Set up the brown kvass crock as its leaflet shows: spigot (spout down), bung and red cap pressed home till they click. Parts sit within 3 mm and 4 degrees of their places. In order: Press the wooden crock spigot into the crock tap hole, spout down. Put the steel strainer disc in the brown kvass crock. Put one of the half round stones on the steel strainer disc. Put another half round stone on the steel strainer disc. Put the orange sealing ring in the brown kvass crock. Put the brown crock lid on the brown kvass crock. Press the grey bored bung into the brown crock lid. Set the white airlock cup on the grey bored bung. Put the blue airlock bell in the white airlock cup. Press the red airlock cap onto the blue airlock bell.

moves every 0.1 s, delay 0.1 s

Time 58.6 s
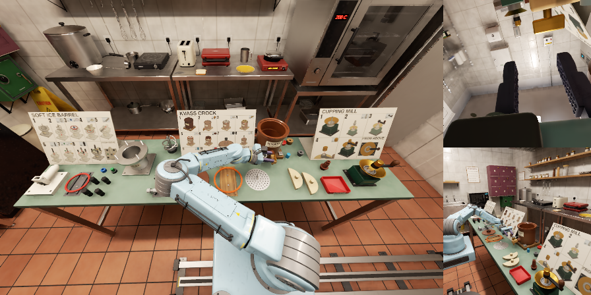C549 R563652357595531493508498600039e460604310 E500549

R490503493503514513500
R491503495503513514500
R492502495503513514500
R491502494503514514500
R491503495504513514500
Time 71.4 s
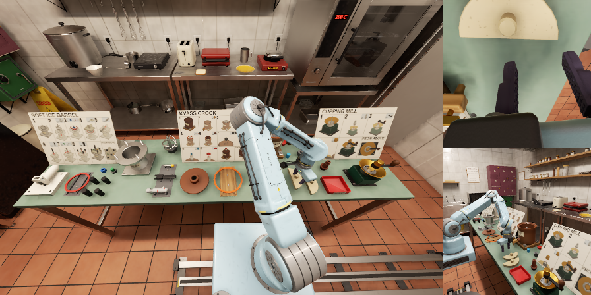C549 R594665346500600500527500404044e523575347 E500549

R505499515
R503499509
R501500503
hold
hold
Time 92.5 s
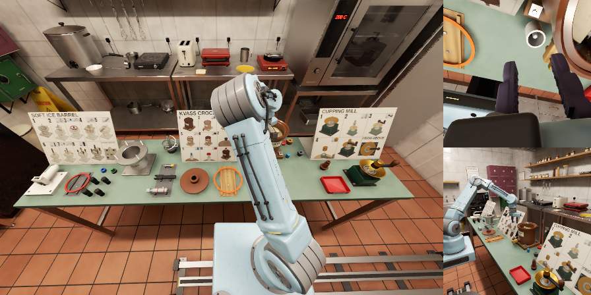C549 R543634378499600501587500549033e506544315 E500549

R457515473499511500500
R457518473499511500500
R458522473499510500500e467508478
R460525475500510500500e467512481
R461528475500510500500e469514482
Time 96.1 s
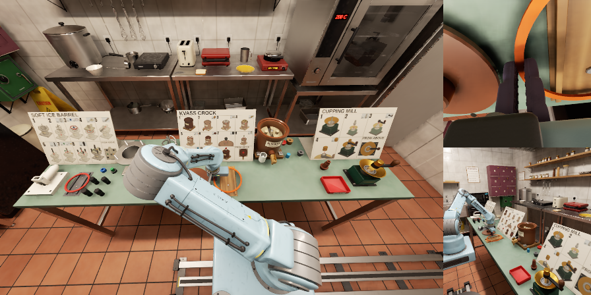C549 R490676346500600500600500501007e463570292 E500549

R502473502e507483491
R505466505e512477492
R514463513500498500500e517476501
R522462521500496500500e522476511
R526464526499496500500e524479516
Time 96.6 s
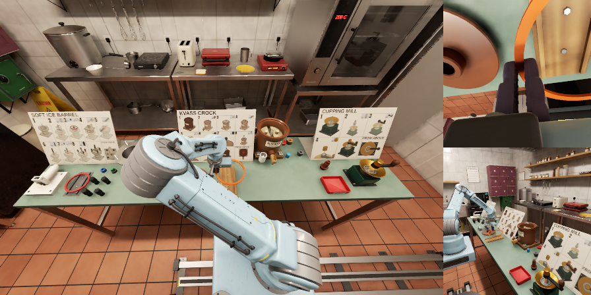C549 R495659351500600500600500504007e471559291 E500549

R527464526500496500500e524481515
R527463526500496500500e524482514
R527463526500496500500
R528466527500496500500
R530468527500496500500
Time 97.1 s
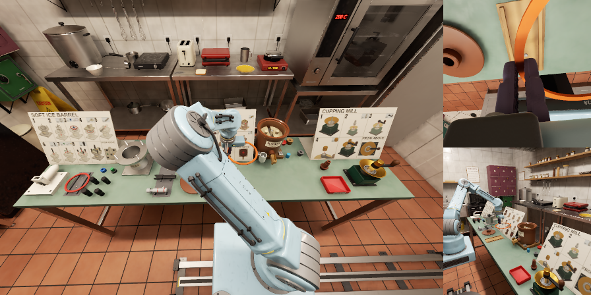C549 R512638367500600500599500512007e484549299 E500549

R535474527500496500500
R539480528500495500500e525496525
R541488527500496500500e523501527
R543494526500496500500e525504530
R544498526500496500500e527505530
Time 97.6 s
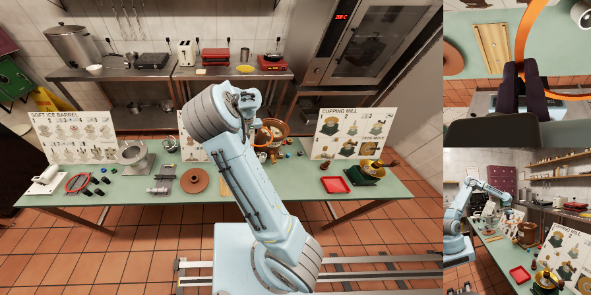C549 R532630380500600499598501520007e498547313 E500549

R544498526501496500500e528507529
R541498524501496500500e527508527
R538499522501497500500e525508524
R528499516500498500500
R519499510
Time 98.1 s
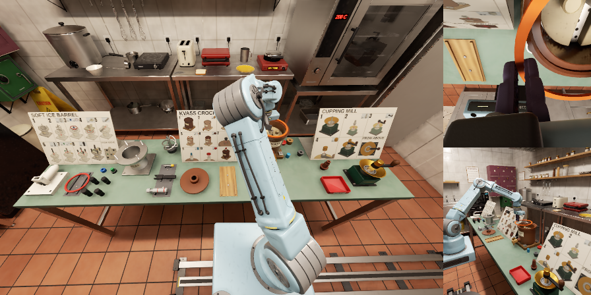C549 R552630392499600499597501526007e512551326 E500549

R508500505
hold
R500500500
hold
hold
R499500504500500501500
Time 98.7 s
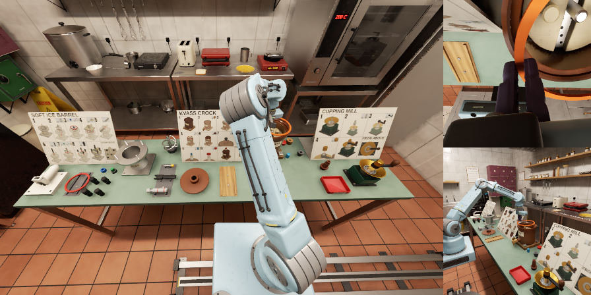C549 R555630393499600499597501526007e514552328 E500549

R498500507499500503500
R497504508499500504500
R497508507499500504500
R499509504
R500510502
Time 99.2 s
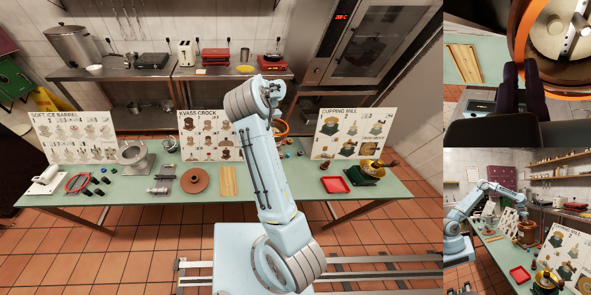C549 R553633397494600498596507526007e517554332 E500549

R500508500
R500507500
hold
hold
hold
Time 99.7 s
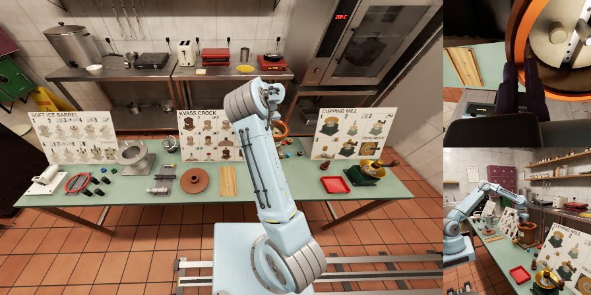C549 R553635397494600498596506526007e517555333 E500549

R500500500500500500510
R500500500500500500508
hold
hold
hold
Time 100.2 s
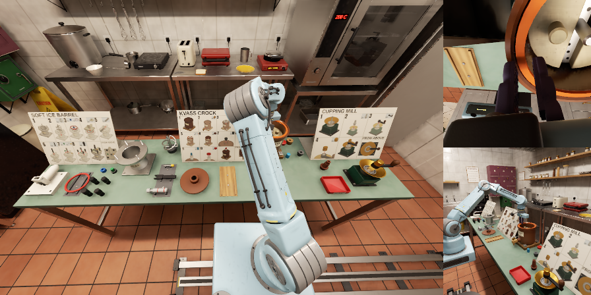C549 R553635397494600498596506526016e517555333 E500549

hold
R499493499
R496485497500500500540
R488481488501500498540e487488483
R478484479501500496540
R467494472501499496540
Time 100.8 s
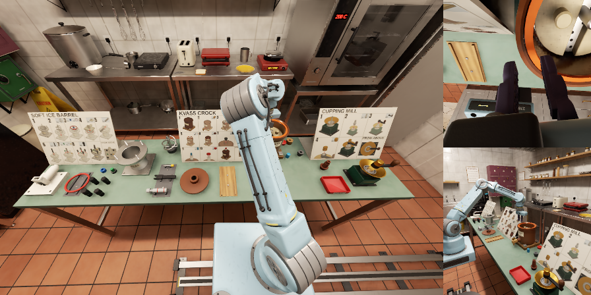C549 R547628391497600499596503526043e512550325 E500549

R462506470501499497536
R456515472500500498500e466496472
R454518474e466501476
R454520475500502500500e469503477
R455520476500503500500
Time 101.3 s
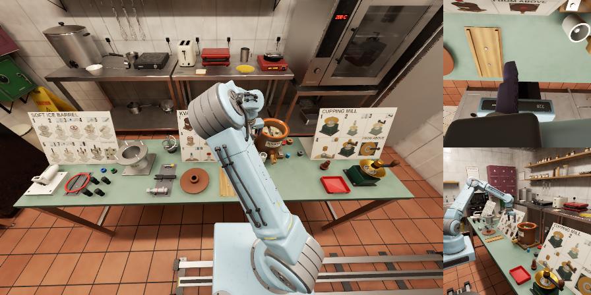C549 R525635377500600500597500525072e495548310 E500549

R454520476499503500500
R454520476499504500500
R455520476500505500500e470511475
R455519476500505500500e470514475
R455520476500505500500e472514474
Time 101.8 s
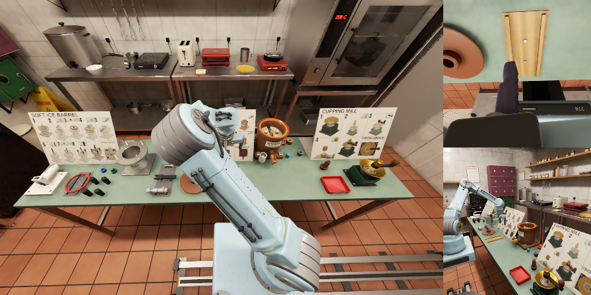C549 R500646364500600500599500517072e479553297 E500549

R455519476500505500500e474514474
R454520475500505500500e475516474
R455520476500504500500e476517474
R456519476499504500500e477519474
R455519476499505500500
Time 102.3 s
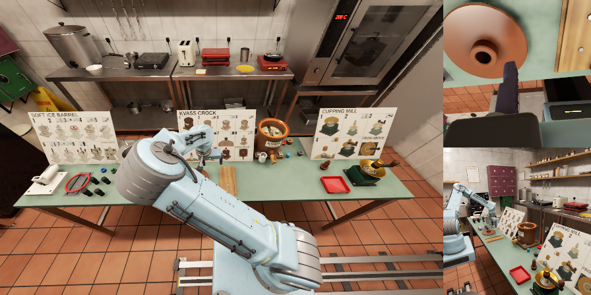C549 R473658350501600500600499507072e465562283 E500549

R456519477500505501500
R461516480500504501500
R472512485500503500500
R480509489500502500500e491512487
R491504495
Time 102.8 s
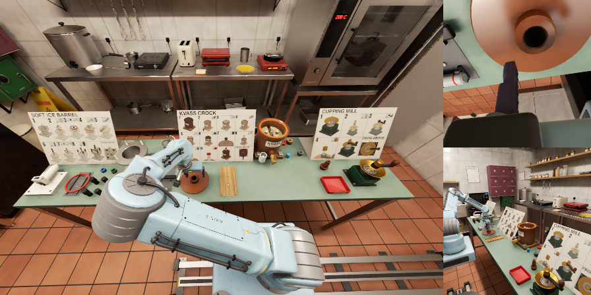C549 R457665341500600500600500501072e458570272 E500549

hold
hold
hold
hold
R502504504500500500487
R503508507
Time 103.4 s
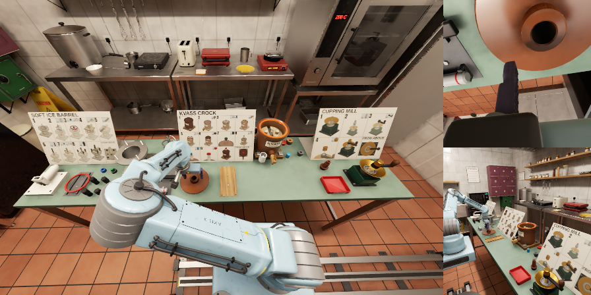C549 R458666342500600500600500501064e457571272 E500549

R503512508
R504513507
R504514505
R502514502
R500512500
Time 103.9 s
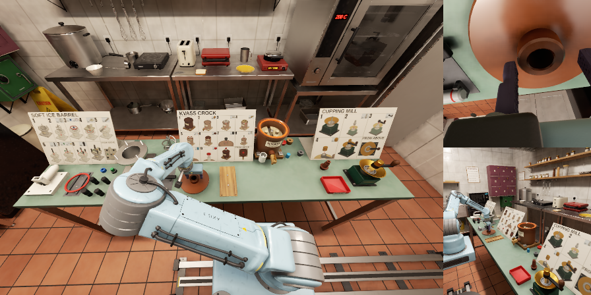C549 R459673345500600500600500501059e456576277 E500549

R501510501
R501506500
R500502500
hold
R500500500500500500460
R500500500500500500460
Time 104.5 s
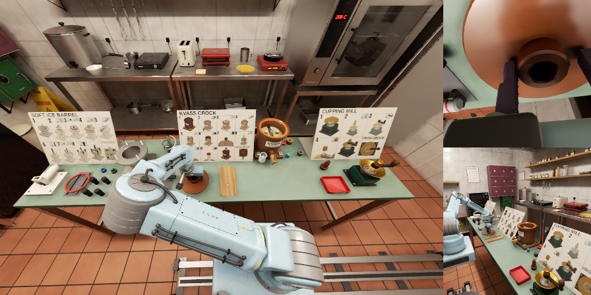C549 R459675345500600500600500501059e455577278 E500549

R500500500500500500460
R500500500500500500460
R500500500500500500490
R500500500500500500490
R500500500500500500490
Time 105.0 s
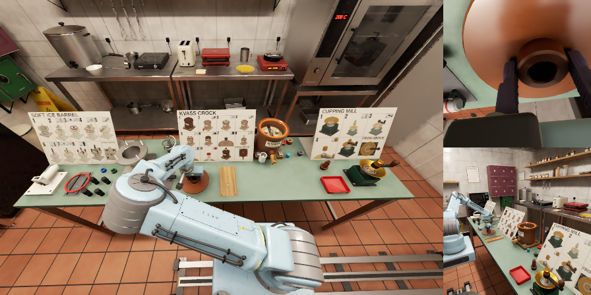C549 R459675345500600500600500501047e455577278 E500549

hold
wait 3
R500492500e501496496
R501483500e503491494
R506471501e508482495
R513463504e512475497
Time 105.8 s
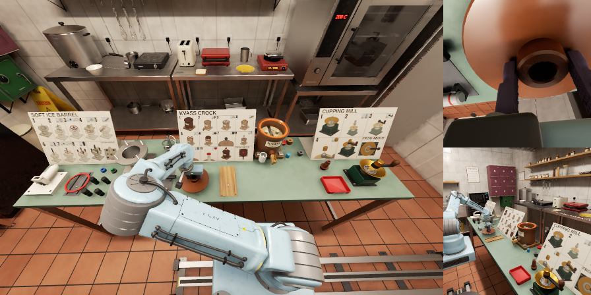C549 R461667345500600500600500501047e457573276 E500549

R527464508
R541470511
R548474513
R547475513e521477517
R546475512e521480516
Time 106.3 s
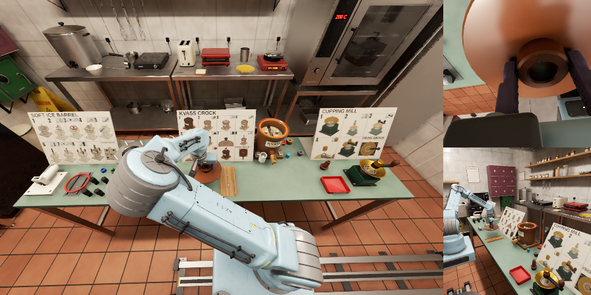C549 R480654351500600500600500501047e467559283 E500549

R547474513e523479516
R548473513
R548474513
R547475512
R548474513e526484516
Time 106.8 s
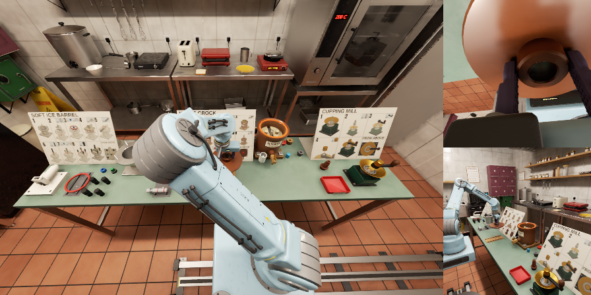C549 R509639358500600500600500501047e482547292 E500549

R547474513e525487515
R547474513e526487515
R547475513
R548478515
R548483519
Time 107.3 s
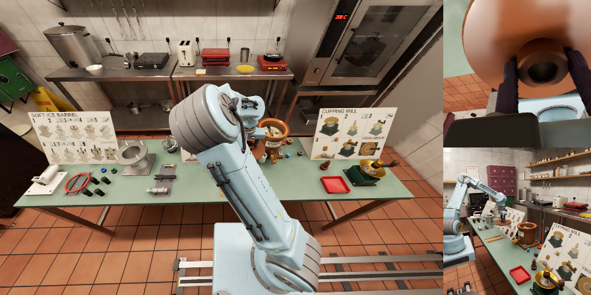C549 R535627366500600499600500501047e497540301 E500549

R548488522e525503529
R547494526
R546499528
R543502527
R539503526
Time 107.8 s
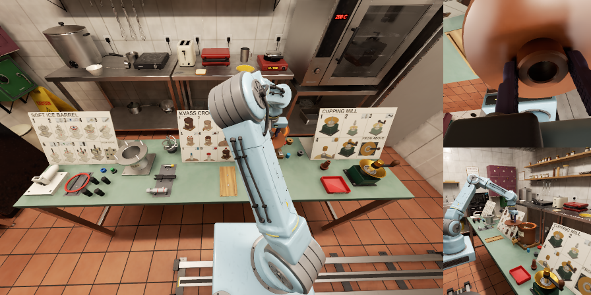C549 R557626378499600499600501501047e512544318 E500549

R528502520e517513524
R518500512e510510515
R508499505
hold
R499498500500500500500
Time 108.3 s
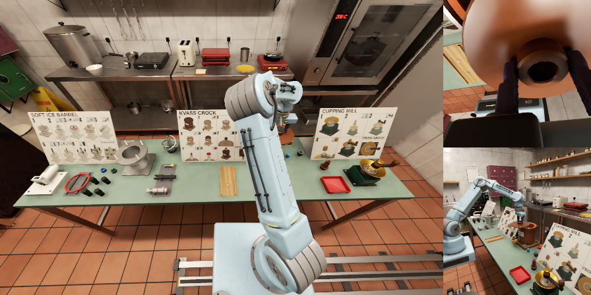C549 R566627384499600499600501501047e517548326 E500549

hold
hold
R500498508
R500498518
R500499530500500499500
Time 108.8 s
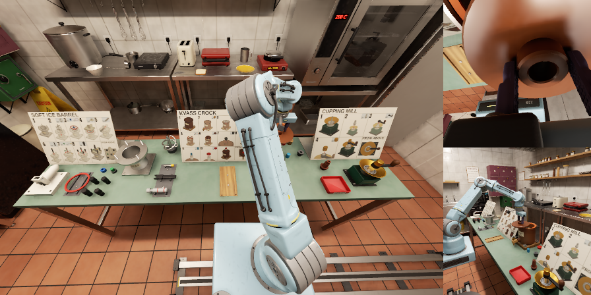C549 R566627388499600499600501501047e518550328 E500549

R499499536
R499500532
R500502521
R500504510e500511509
R500508503
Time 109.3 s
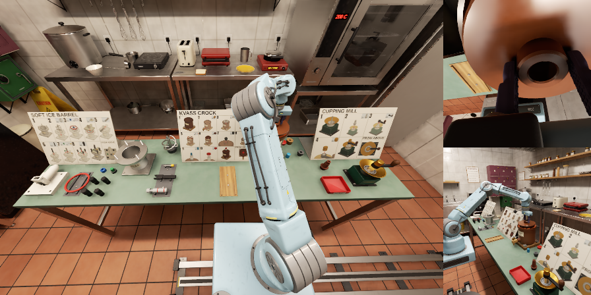C549 R566629402499600499600501501047e522558337 E500549

R500509500
R500507499
R501503500
hold
hold
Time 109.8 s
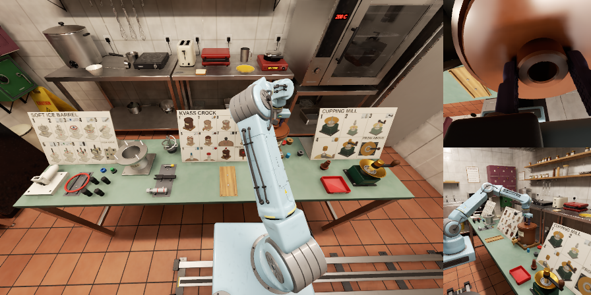C549 R566633402500600499600500501047e521560338 E500549

R500500500500500500510
R500500500500500500507
hold
hold
R500499499
R499492499
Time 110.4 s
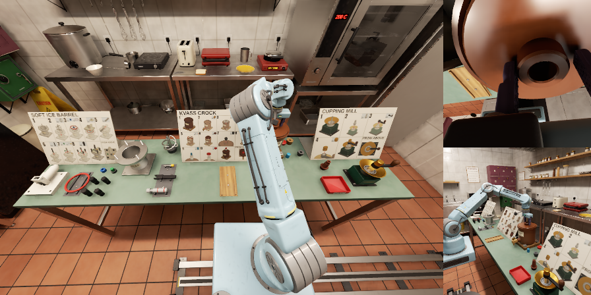C549 R566633402500600499600500501055e521560338 E500549

R499484499500500500503
R506474498500501500500
R517470496500503500500
R535479493500507500500e519493500
R547493490500509500500e524500506
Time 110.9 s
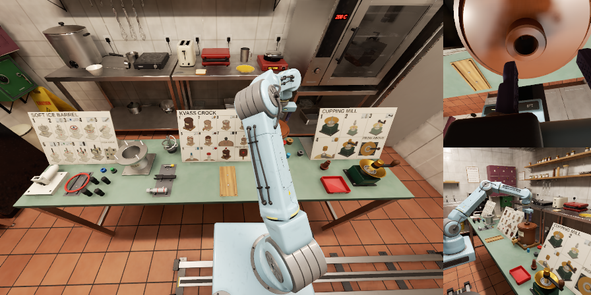C549 R576621400500600500600500493058e526555336 E500549

R554501489500510500500e528503508
R554503487500510500500e529505509
R550513489500511500500
R545525490500512500500
R535537492500511500500
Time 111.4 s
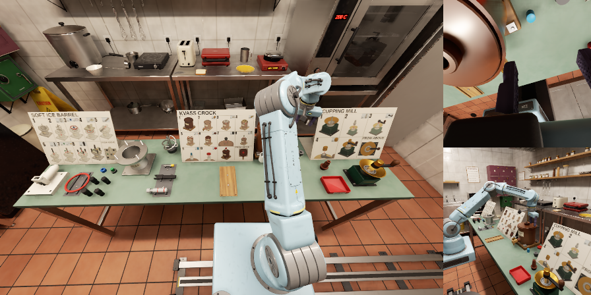C549 R603628393499600500596500473058e541559341 E500549

R526547494500511499500e511526518
R518552496500511499500e506530519
R514552497501510500500e506530517
R513551497501509500500e507530515
R512547497500509499500e507530514
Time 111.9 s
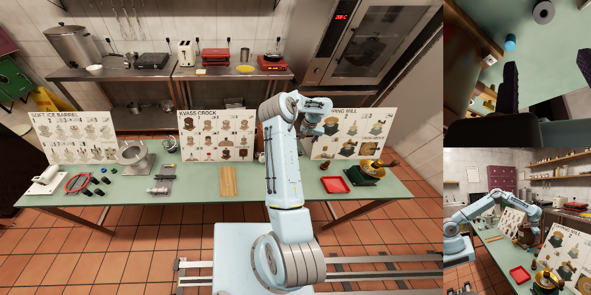C549 R613656391500600500590500455058e547575350 E500549

R508535498500506499500
R505522498500504500500
R503511499
hold
hold
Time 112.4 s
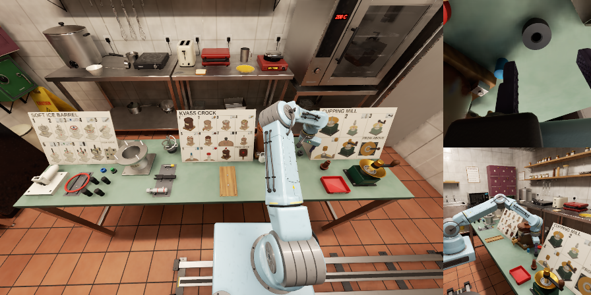C549 R615665391500600500587500451058e549582353 E500549

hold
hold
R503506501500500500487
R505513502
R506518502
R505519501
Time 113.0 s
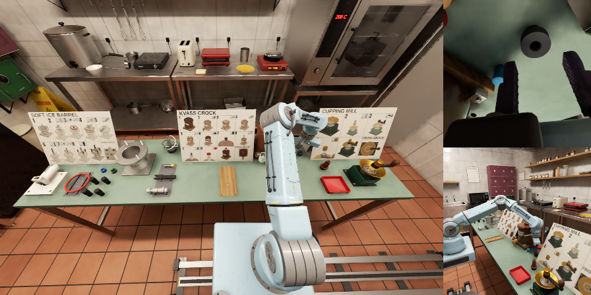C549 R617671391500600500587500451045e551585354 E500549

R504518500
R502513500
R500507500
hold
hold
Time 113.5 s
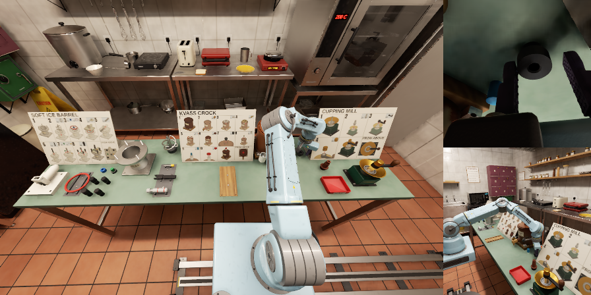C549 R617676391500600500587500451045e553589355 E500549

R500500499500500500460
R500500500500500500460
R500500500500500500460
R500500500500500500465
hold
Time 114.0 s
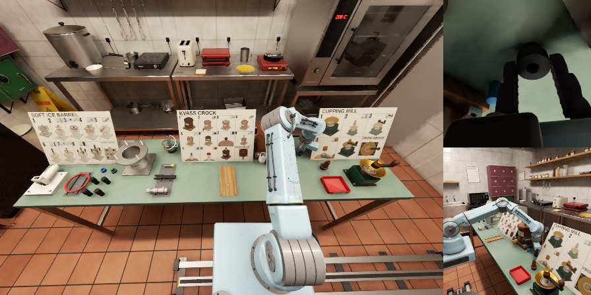C549 R617676391500600500587500451029e553589355 E500549

hold
hold
hold
hold
R500492500e497499500
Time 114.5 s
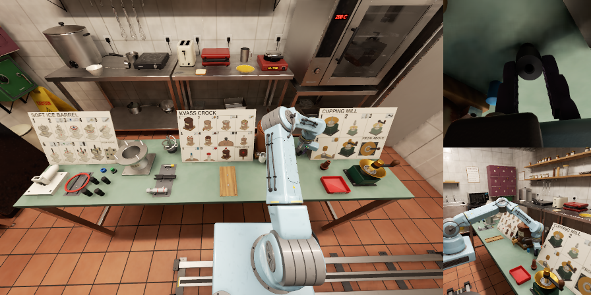C549 R617676391500600500587500451024e553589355 E500549

R500483500
R498471500500499500500
R495462501500497500500
R488454502500494500500
R482451503500491500500e485468487
